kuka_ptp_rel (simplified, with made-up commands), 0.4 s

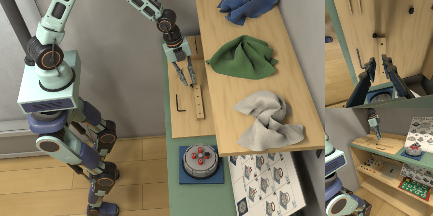R joints -30 34 -36 108 17 31 70, 559 -36 970, 23 -18 -96, 97 16 20, 21. Torso joints 398. Base. Camera 476 -1106 2109, -2 63 -77, 99 -8 -9

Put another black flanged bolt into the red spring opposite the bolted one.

PTP_REL {A1 0.64, A2 3.89, A3 8.49, A4 -4.47, A5 -6.83, A6 3.35, A7 -16.19}
